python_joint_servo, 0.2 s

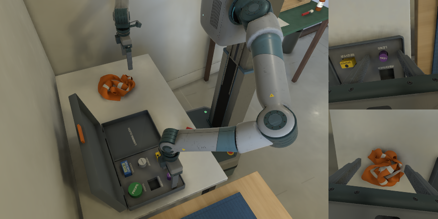R joints 71 44 -87 120 -108 88 -104, 501 -192 168, 0 0 -100, -1 100 0, 128. L joints 56 68 -86 100 71 -65 39, 494 477 43, 0 0 -100, -5 100 0, 80. Torso joints 803. Base. Camera 680 922 1005, -22 -63 -75, -94 33 1
right.servo_j([1.234, 0.760, -1.517, 2.087, -1.877, 1.537, -1.824])
right.gripper.move(0.128)
left.servo_j([0.974, 1.193, -1.501, 1.748, 1.248, -1.138, 0.674])
left.gripper.move(0.080)
torso.move(0.803)
base.move(0.000, 0.000, 0.000)

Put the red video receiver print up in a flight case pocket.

left.servo_j([1.001, 1.219, -1.486, 1.794, 1.264, -1.179, 0.674])
